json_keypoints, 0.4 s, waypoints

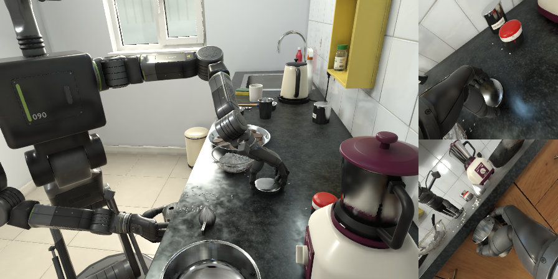R 364 220 854, 3 100 -9, 100 -3 0, 68, tips 15 6 125, 20 88 125, 4 89 125, -12 90 122, -28 89 109. L 504 473 927, 3 -2 -100, -54 -84 0, 72, tips 15 -2 124, 22 -89 125, 4 -89 125, -13 -82 121, -28 -84 109. Camera 980 -40 1410, -76 50 -42, 57 82 -6
{"right": {"points": [359.5, 100.7, 864.6, 319.8, 221.7, 854.0, 407.7, 218.6, 854.1], "thumb": [15.2, 5.7, 124.5], "index": [20.4, 88.0, 125.5], "middle": [4.1, 89.2, 125.0], "ring": [-12.3, 89.6, 121.8], "little": [-27.9, 89.4, 109.2]}, "left": {"points": [500.8, 475.5, 1047.0, 479.3, 434.8, 927.0, 528.6, 512.0, 927.0], "thumb": [14.6, -2.2, 124.4], "index": [21.7, -88.6, 125.4], "middle": [4.2, -89.1, 125.4], "ring": [-12.7, -81.9, 121.5], "little": [-27.9, -83.7, 108.9]}}

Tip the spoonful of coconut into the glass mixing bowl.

{"right": {"points": [359.6, 100.7, 864.7, 327.3, 221.4, 854.1, 400.2, 218.9, 854.2], "thumb": [16.4, 27.7, 123.4], "index": [20.1, 76.9, 125.5], "middle": [4.3, 83.0, 124.2], "ring": [-12.6, 86.4, 122.0], "little": [-27.9, 89.6, 109.5]}, "left": {"points": [517.0, 449.5, 1052.0, 499.5, 414.7, 932.2, 541.0, 479.6, 932.0], "thumb": [16.1, -33.5, 122.2], "index": [20.7, -70.7, 124.3], "middle": [3.8, -80.3, 124.7], "ring": [-12.6, -78.5, 120.8]}}
